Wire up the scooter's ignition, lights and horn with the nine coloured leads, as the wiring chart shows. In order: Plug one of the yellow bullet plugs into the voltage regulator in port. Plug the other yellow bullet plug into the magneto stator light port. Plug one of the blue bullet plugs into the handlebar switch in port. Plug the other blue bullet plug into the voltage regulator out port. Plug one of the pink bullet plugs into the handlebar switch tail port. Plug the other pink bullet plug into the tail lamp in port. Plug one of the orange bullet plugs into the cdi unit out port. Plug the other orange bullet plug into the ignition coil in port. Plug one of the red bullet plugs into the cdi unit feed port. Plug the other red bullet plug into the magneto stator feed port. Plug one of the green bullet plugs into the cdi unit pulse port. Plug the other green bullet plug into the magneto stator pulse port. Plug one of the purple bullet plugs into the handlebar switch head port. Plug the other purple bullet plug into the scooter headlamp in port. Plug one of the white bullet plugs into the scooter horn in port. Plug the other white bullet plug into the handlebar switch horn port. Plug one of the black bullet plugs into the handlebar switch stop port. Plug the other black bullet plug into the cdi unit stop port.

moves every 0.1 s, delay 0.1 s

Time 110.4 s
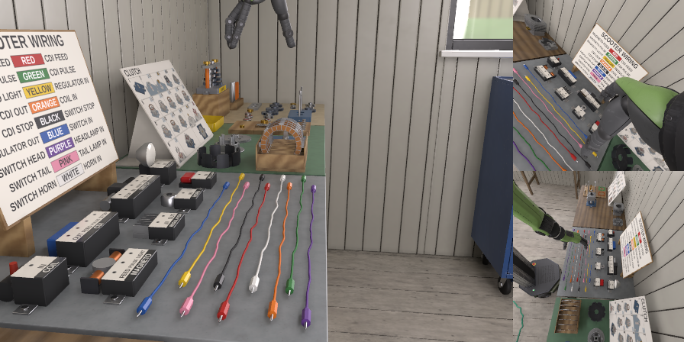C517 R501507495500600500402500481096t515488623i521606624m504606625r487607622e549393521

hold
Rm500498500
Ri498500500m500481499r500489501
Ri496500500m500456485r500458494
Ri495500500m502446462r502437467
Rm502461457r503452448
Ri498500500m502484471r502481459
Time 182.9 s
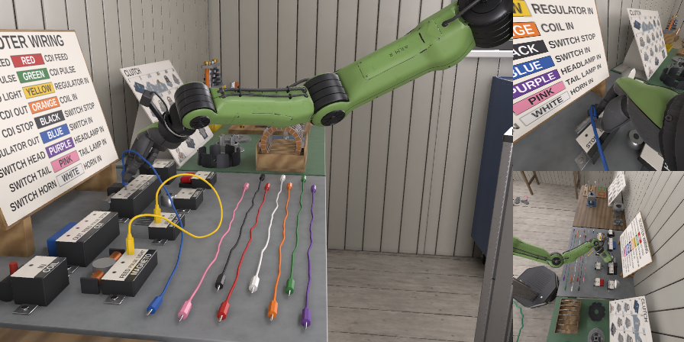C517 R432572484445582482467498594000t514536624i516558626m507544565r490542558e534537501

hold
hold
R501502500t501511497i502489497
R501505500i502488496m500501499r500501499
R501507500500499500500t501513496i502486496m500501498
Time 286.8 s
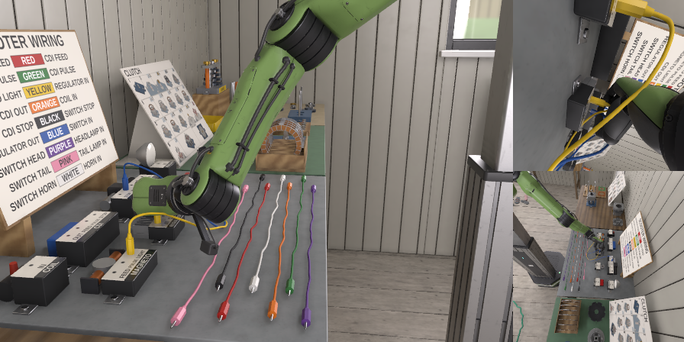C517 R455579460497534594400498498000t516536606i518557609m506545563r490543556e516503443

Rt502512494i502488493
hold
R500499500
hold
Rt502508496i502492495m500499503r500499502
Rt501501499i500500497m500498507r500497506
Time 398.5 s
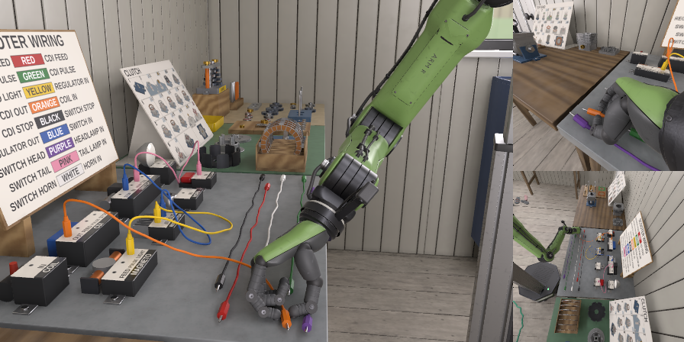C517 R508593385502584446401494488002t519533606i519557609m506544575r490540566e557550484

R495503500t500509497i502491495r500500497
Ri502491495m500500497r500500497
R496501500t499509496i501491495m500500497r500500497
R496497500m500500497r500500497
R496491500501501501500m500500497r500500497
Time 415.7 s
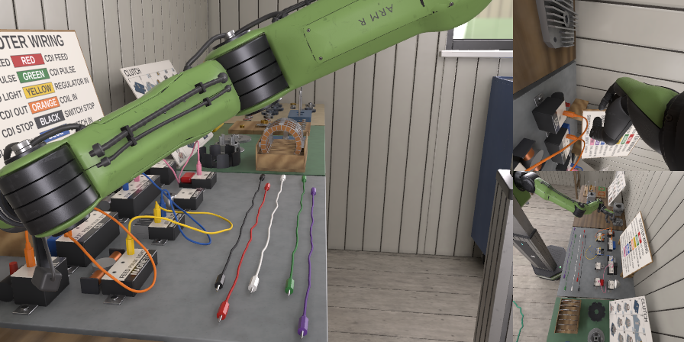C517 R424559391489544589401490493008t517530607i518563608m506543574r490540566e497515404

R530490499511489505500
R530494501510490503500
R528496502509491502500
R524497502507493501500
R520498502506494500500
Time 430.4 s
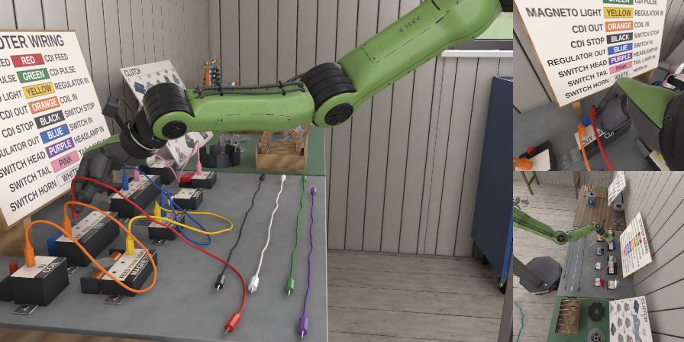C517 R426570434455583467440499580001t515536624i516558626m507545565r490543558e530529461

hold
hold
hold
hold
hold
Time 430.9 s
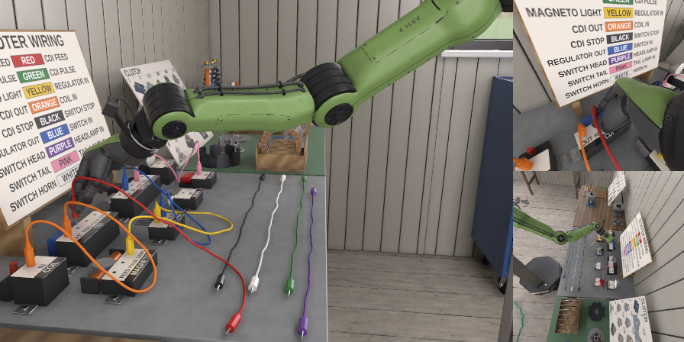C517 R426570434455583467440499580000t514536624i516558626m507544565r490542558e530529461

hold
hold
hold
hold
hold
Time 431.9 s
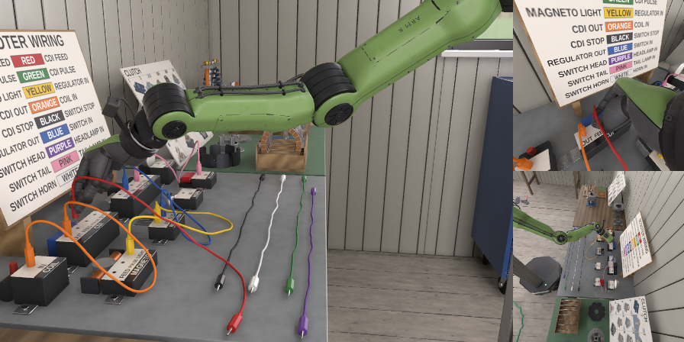C517 R426570434455583467440499580000t514536624i516558626m507544565r490542558e530529461

hold
hold
R501502500503495502500
R501503500505491504500
R501503501503493503500
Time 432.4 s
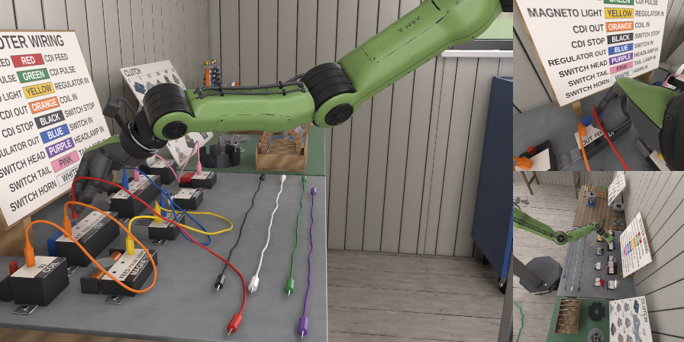C517 R426570434455583467438498578000t514536624i516558626m507544565r490542558e530529461

R500502500
R500504500
R500504499500499500500
hold
R501503500t500509497i501491497
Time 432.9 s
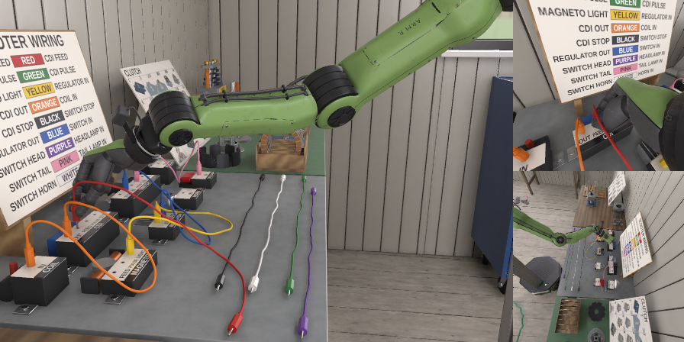C517 R426571434455583467433494574000t514536624i516558626m507544565r490542558e531530463

Rt500510497i501489497m500501499r500501499
Rt500512496i501488496m500501498
Rt500514495i502486495
R500500500500501499500t501515494i503485494r500500499
R500498500500502499500
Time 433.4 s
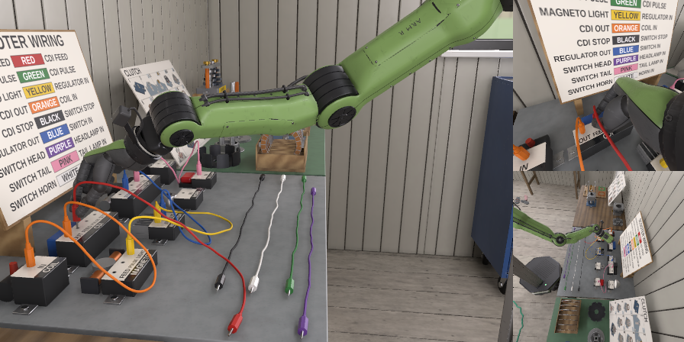C517 R426571434455583466433493574000t514536624i516558626m507545564r490543557e532530463

R500498499498504499500t502515495
R501498499497505498500t503509498i501488496m500500499
R501500499498504498500t503506499i500492498
R500501499m500500501r500500501
R500503500500500500500
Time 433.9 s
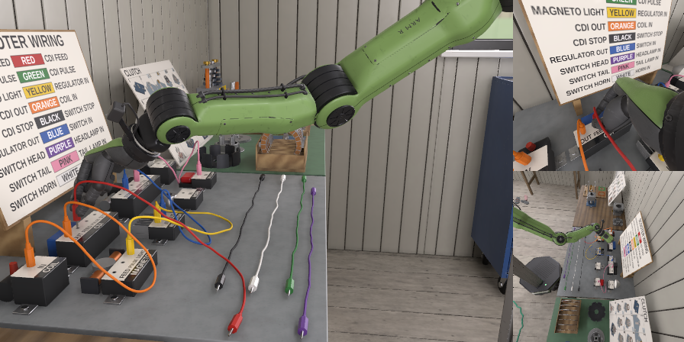C517 R426571433455583467437497578001t514535624i516557626m507545563r490543556e531530462

R500503501i502491497m500500502
hold
R500501500
hold
hold
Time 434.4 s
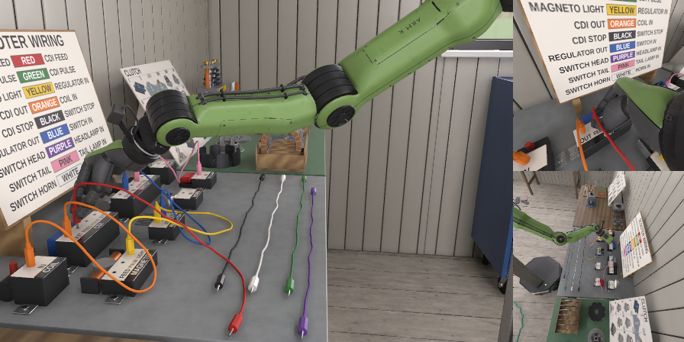C517 R426572434456583467437498578001t514534625i517557626m507545565r490543557e531530461

Rt501510497i501490497r500499501
R500501501t501512496i501489496m500500499
R500503501r500500499
R500505501500499500500
R500506500t501514496i502487495m500500499
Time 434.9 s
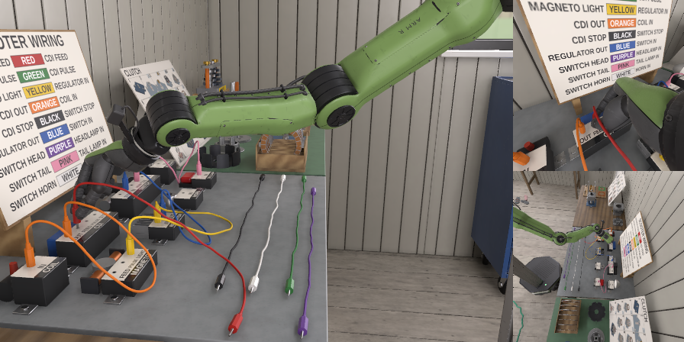C517 R426572434455583466437498578001t514535624i516556626m507545564r490542557e531530462

R501507501t502516495i503484494r500501499
R500505501t502518494i503483493
R499502500t502520493i503481492
R499501500t502522492i504479491
R500501500t502523491i504478490
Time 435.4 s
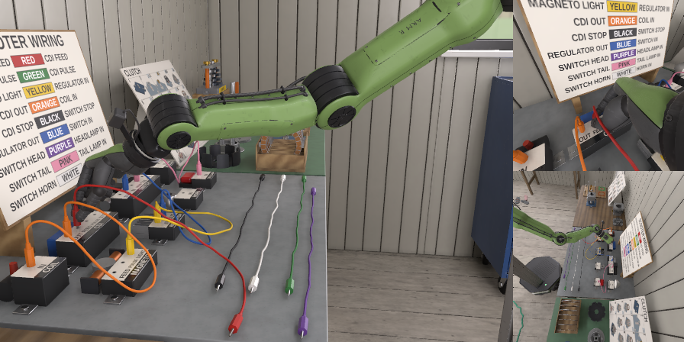C517 R426573434456583466436498577000t515535624i516556626m507545563r490543556e531530461

hold
hold
Rt502517494i502483493
Rt501506499i500494498
Rt500499500i499501500
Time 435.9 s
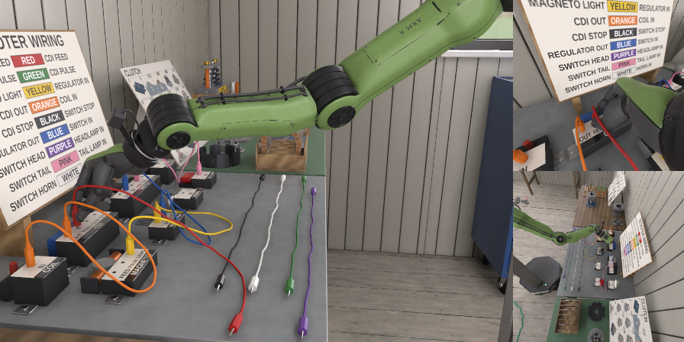C517 R426573434456583466436498577000t514536624i517556626m507545563r490543556e531530461

Rt500498500i500502500
Rt500497500i500503500
Rt500496500i499504500
Ri499504500m500498503r500498504
Rt501499500m500497505r500497506
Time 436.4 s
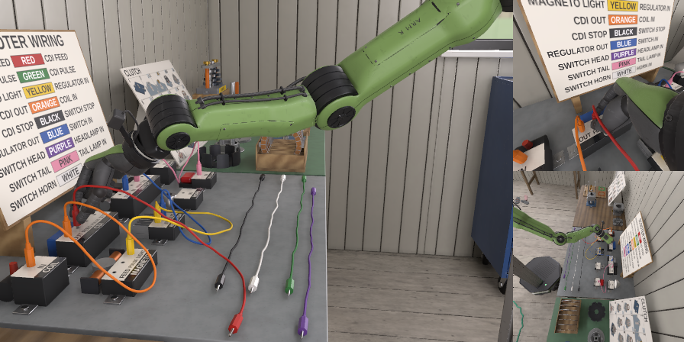C517 R426574434456583466436498577006t514531625i517560626m507545563r490543556e531530461

Rm499499507r500498507
Rr500499506
hold
Rm500500502r500500502
Rm500500502r500500501
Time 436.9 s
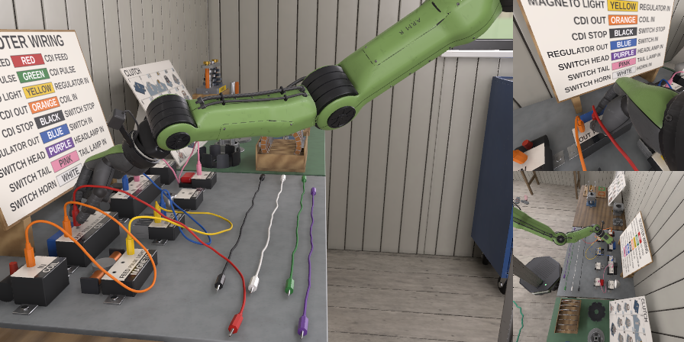C517 R426574434456583466436498577007t515530625i516563626m506543571r490540565e531530461

Rm500500502
Rm500500502
Rm500501502
R500498499
R499497498499501499500t500505500i500494500
Rt500506500i500493500
Rt500506500i500493500
R501500500500500500500t500502499i500496499
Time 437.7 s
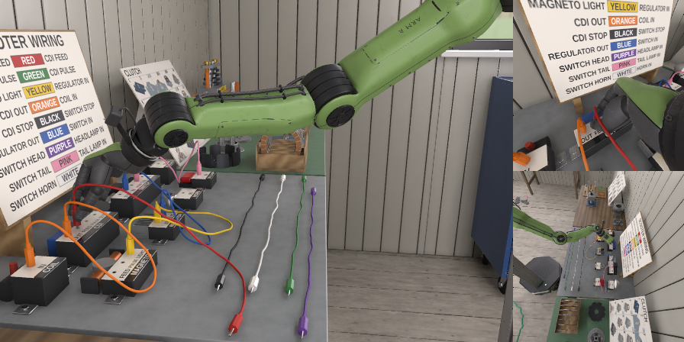C517 R425573433456583466437499578003t515534625i516559626m506544574r490540566e531530460

Rt501515495i503483494m500500498r500500499
Rt503528488i506471486m500500497r500500497
Rt505537482i508464479m500500497
R500500500i508464480m500500497r500500497
Rm500500497r500500497
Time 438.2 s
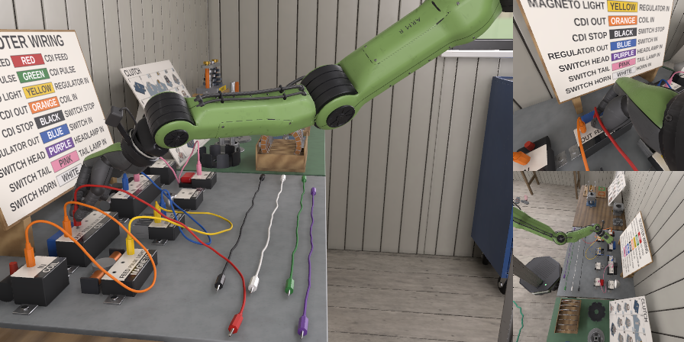C517 R426573433456583466437499578000t515535624i516556626m506544572r490540563e531530461

R501502501m500500497
R501505500t504529488i506471486m500500497r500501497
R502507500500499500500t503523492i505476490m500500497
R502510500t503526489i505473487m500500497r500501497
R501512501500499499500t503530487i506469485m500500497
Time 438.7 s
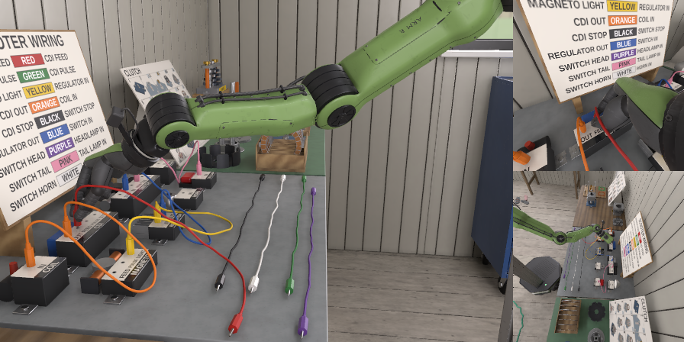C517 R426573433456583465437498578000t515536624i516556626m506544567r490541559e531530461

R501515501t504533485i507466482m500500497r500501498
R502515500501499498500t504536482i507463479m500501498
R502516501501499498500r500501499
hold
hold
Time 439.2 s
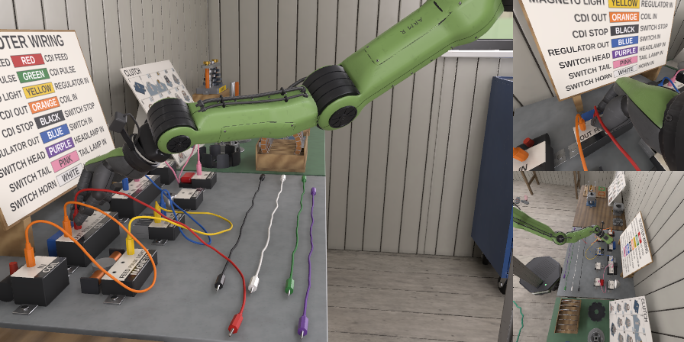C517 R426575433456582464435498576000t516536624i517556626m506545563r490542556e531530461

hold
R501504501501501498500
R499498501501502498500
R499497501500502499500
R500497500t504535483i507464480
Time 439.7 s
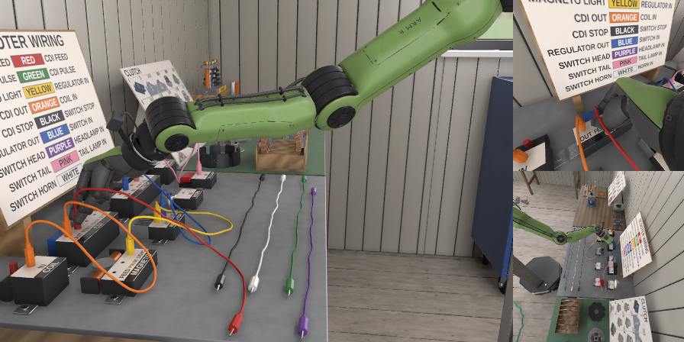C517 R425575433456583466437499577000t515536624i516556626m506545563r490543556e531530460

Rt503526488i505473486m500500502r500499502
R500497500t501509496i501491495m500499503r500498506
Rt500496500i499505499m500499509r500499507
Rt500495500i499507499m500499505r500500507
Rt501495500i499507500r500499505
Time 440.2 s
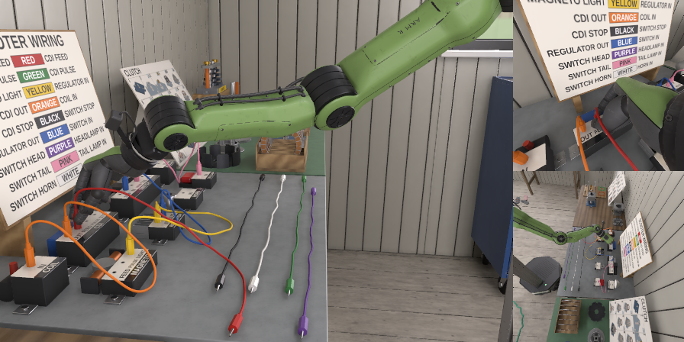C517 R425574433456583466437499578003t514533624i516559625m506544570r490541562e531530460

Ri499504500m500500502
Rt501499500i500501500
R501500500m500500502
R503496502501501500500t500501500m500500502
R506491504502502500500
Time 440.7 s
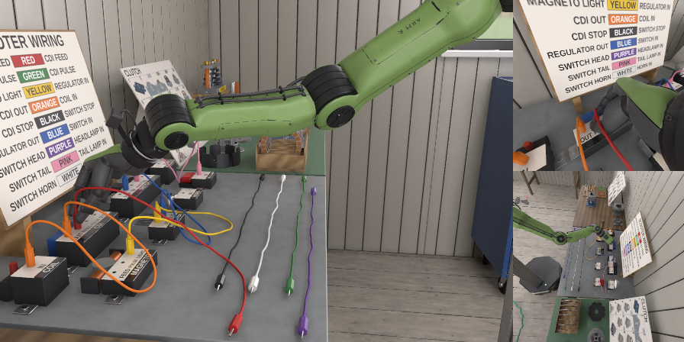C517 R426573434456583466437499578009t515530624i515564625m506544573r490540566e531530461

R509484507502503501500
R511477507502504502500
R511469506502505503500
R511464504501506504500
R513474502497507505500
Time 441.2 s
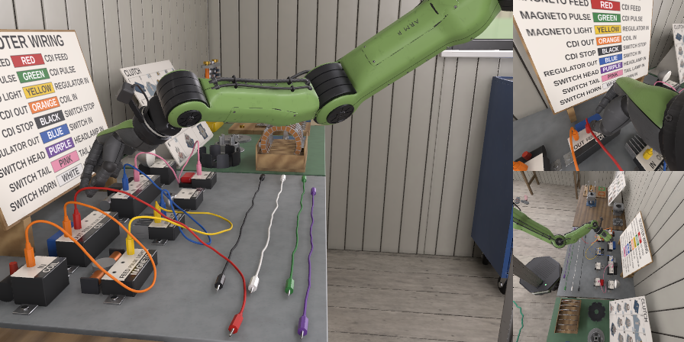C517 R430561437450582472443493582008t515531624i515564625m507544574r490540566e532529468

R515488500493507506500
R515496501492506507500
R514497501492504506500
R512498500494504505500
R509498500495503504500
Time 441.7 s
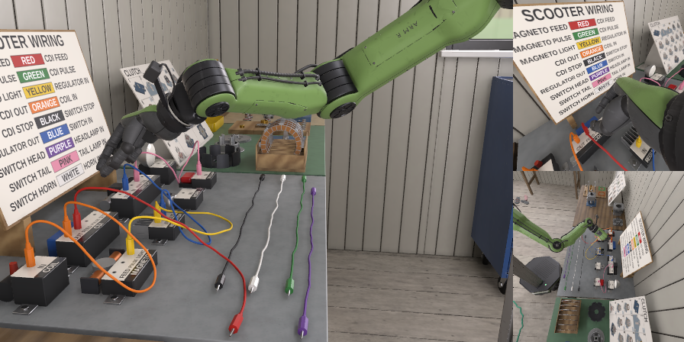C517 R437555438438572469453498588008t515531624i515564625m507544574r490540566e535529478

R505499499
hold
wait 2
Rt500499501i500502501
Rt499490502i499512502
Rt499475502i499527502
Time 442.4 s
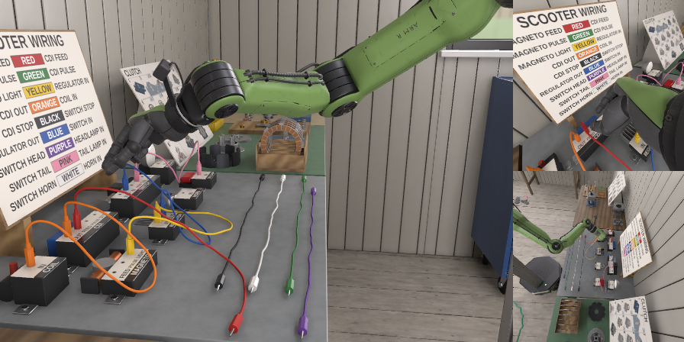C517 R439555438436570468455500589009t515530624i515564625m507544574r490540566e536528481

Rt500465499i500531499
Rt501469497i501527496
hold
Rt500492498
hold
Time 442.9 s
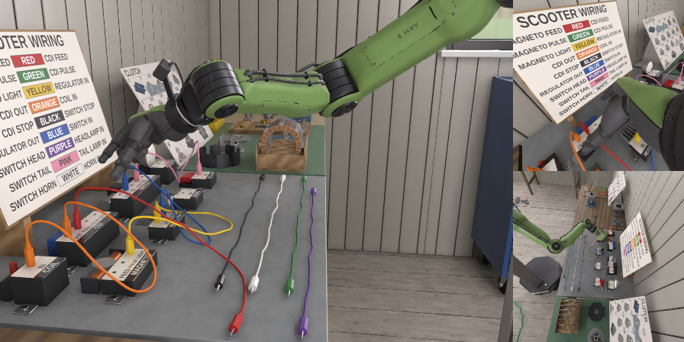C517 R439555438436570468455500589068t515490624i515603624m506544574r490540566e536528481

Ri500501500
hold
hold
B498500503
B493500514
B485500529
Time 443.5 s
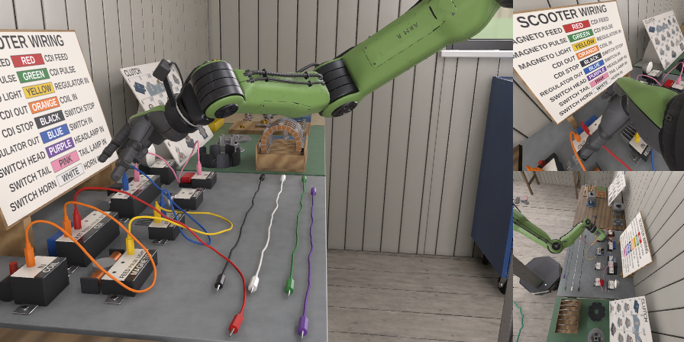C517 R439555437436570468454500589072t515488623i515606624m506544574r490540566e536528481

B477499543
R502498500 B471499555
R502498499499500500500 B466498564
B462498571
B460497574
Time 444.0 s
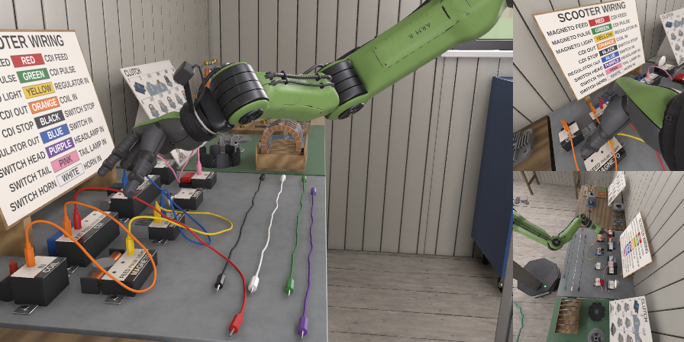C517 R449554414443570457440500580072t515488623i515606624m506544574r490540566e537528473

B461497573
R500500500 B463498569
B466498562
B471498554
B477499542
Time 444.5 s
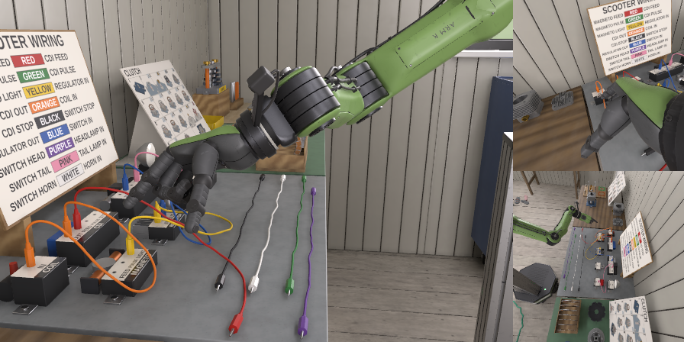C517 R473554382456570444422500562072t515488623i515606624m506544574r490540566e542529461

R500500500 B485499527
B493500513
R498501500500500500500
hold
R500501500
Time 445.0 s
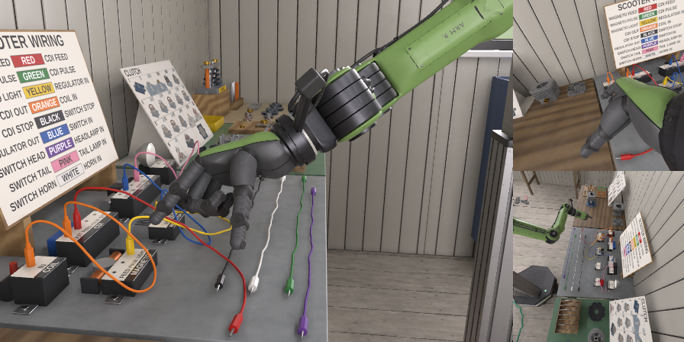C517 R483554373461570440416500555072t515488623i515606624m506544574r490540566e545528458

hold
hold
hold
hold
R503508503503497500500t500506502i500494502
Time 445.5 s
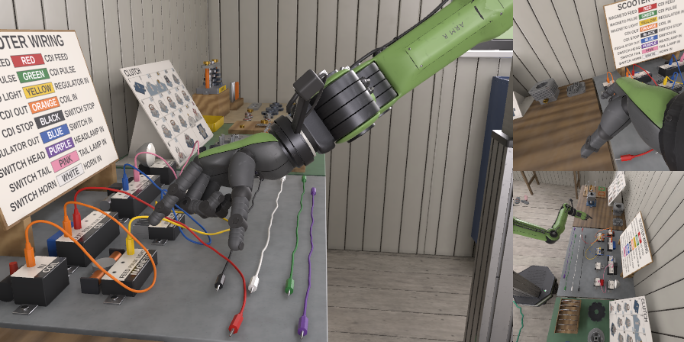C517 R483555373461570440416500555072t515488623i515606624m506544574r490540566e545528458

R506517506506494501500t500511502i500489502
R509524509508491501500t500511501i500488501
R511529510509490501500t500510499i500489497
R512532511509489500500t500508495i500490491
R512532511509488500500t500510489i501487483
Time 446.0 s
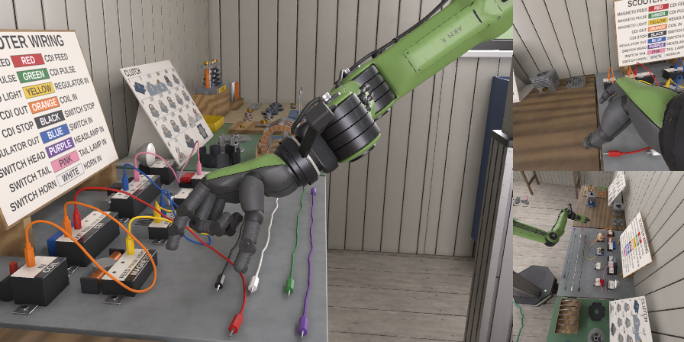C517 R486564376467576444411494544051t515501625i515591625m506544574r490540566e545530464

R512529510508489500500t501511484i501490486
R511526508507491500500t501510487i501491492
R509522507505492499500t501512492i501491498
R507518506504493500500t501510497i501495499
R504510504t501510499i500495500
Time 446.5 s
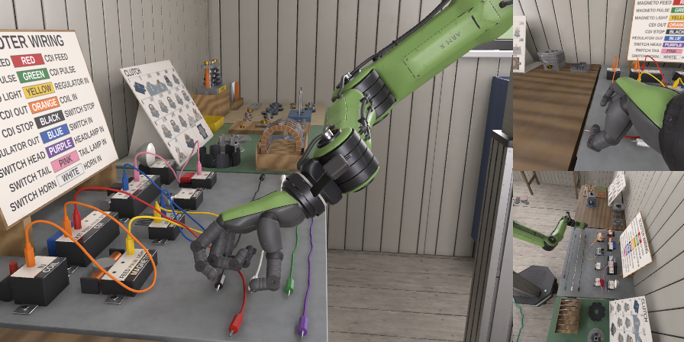C517 R492579382477583449404489526024t516519607i517572608m506544574r490540566e547532471

R502504501501499500500t500502500i500498500
Rt500501499i501493498m500500498r500500498
Rt500499500i500497500m500500501r500501500
Rt500502500m500500501r500500501
R500501500t500504499i500496499m499500500r501500500
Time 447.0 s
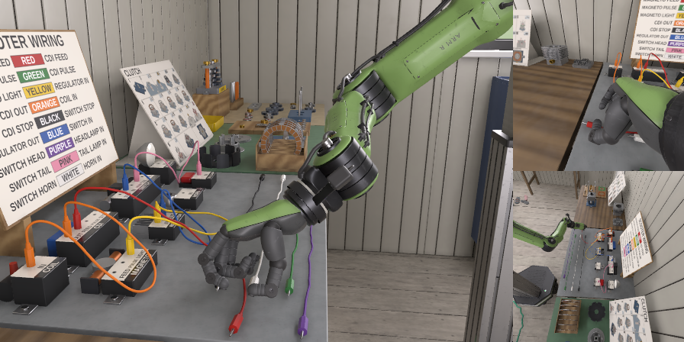C517 R493582383479584450403488522013t517526606i518565607m507544573r490540565e548532472

R500509498500500499500t500502500i500501500m499500500r500499500
R499517496500499497500
R499521496500499497500m500500501
R500520497500499497500r500501500
R500516498500499498500
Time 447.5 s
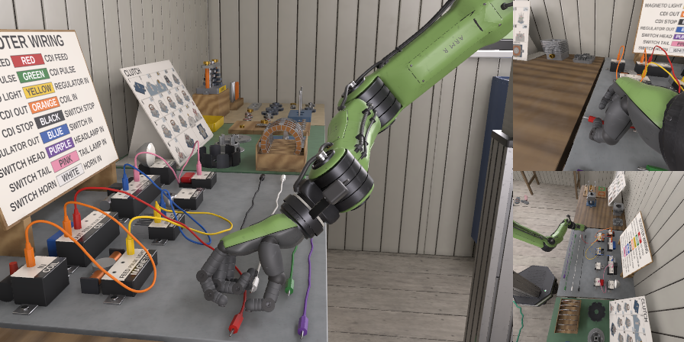C517 R493588381482585450403492521011t517529606i518566607m506544574r490540566e551536469

R500511500500499499500
hold
R500504501
Rt499498502
Rt499502502i500495500
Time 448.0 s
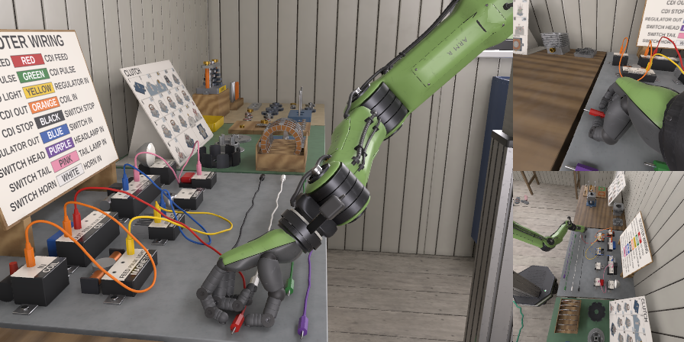C517 R493593381485585450402494520009t518530604i518566607m506544574r490541566e552538467

Rt499502502
Rt499502502
Ri501495500
Rt499501501
Rt499502501i501495500
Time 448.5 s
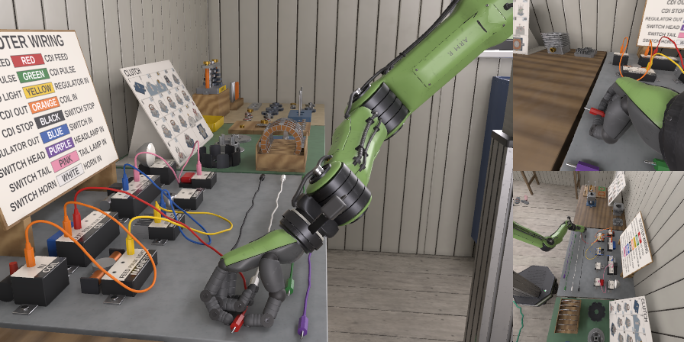C517 R494593381485585449402494519003t519533605i518561608m506543574r490541566e553538467

Rt499499502i500499500
Rt499502500i500496498m500500499r500500499
Rt499506498i501493496m500500497r500500497
Rt500509497i502491495
R497500502i502491496m500500497r500500497
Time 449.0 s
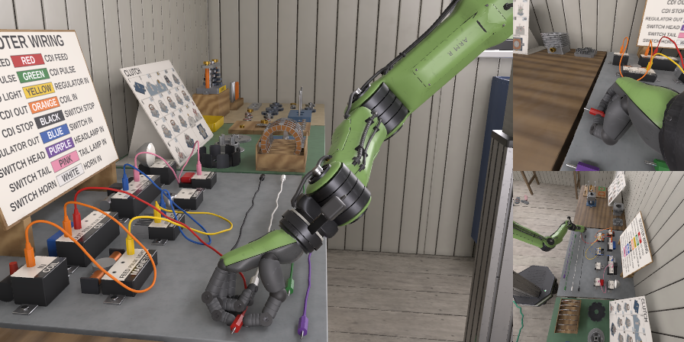C517 R494593381485585449402494519001t519534605i519557607m506543573r490541565e553538467

R498496502m500500497r500500497
R498490501500501501500m500500497
R499484500500501502500t500507497i500493496m500500497r500500497
R500478500500501503500t500504499i500496498m500500497
R501473500500501504500t500503499m501500497r500501497
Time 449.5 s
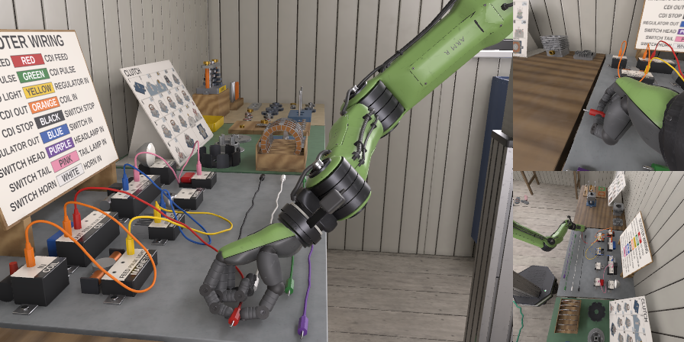C517 R493589381483585450402492521000t518535606i519556608m506544568r490541560e551536469

R501478500500501503500m501500497
R500489500i500496498m500501498
R500497500r500501499
hold
hold
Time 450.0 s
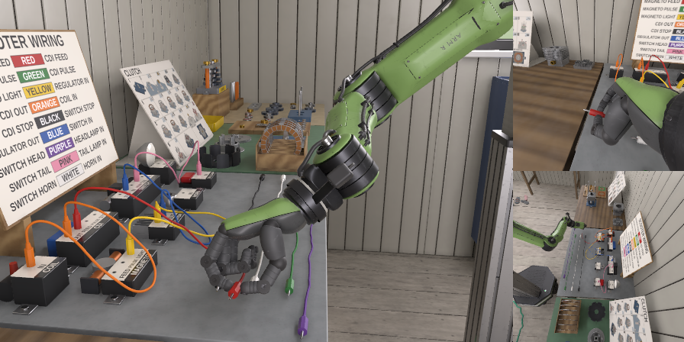C517 R493581381479584450403488522001t518534606i518557608m506544564r490542557e548533470

R496495506504500502500
R492490513508501504500
R490485519512502506500
R489483522514503507500
R487482524516503507500
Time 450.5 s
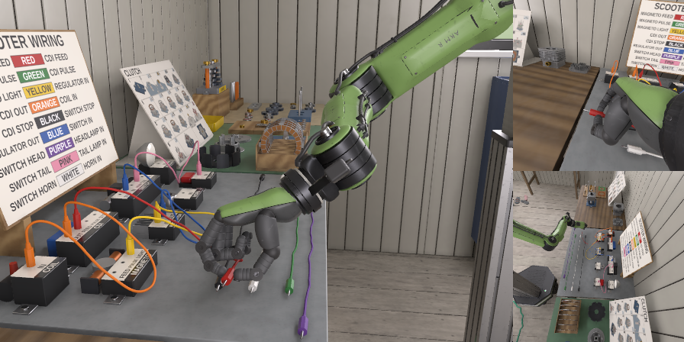C517 R490577386473587459404481522001t518534606i518557608m506544564r490543556e546529472

R487482525517503507500
R487482526517503506500
R487482526517504506500
R487482526517504505500
R487483527517504505500
